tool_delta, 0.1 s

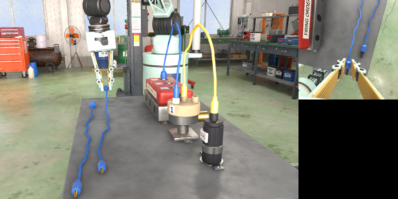R -198 248 1228, 5 99 10, -97 7 -23, 22. Camera 331, 0 25 97, 100 1 0

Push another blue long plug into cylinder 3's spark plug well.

R525483481509512490479
